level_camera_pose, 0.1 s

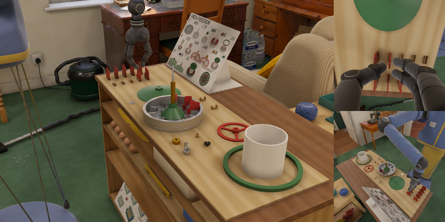R -137 610 1688, 0 100 0, -89 0 -45, 12, tips 0 -18 177, 15 17 179, -15 17 178. Base. Camera 706, 0 46 89, 100 1 0
R466653672500600500411500455012t500500500i500500500m500500500 B500500500

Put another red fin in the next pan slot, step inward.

R466655672500600501411500455012i500501500
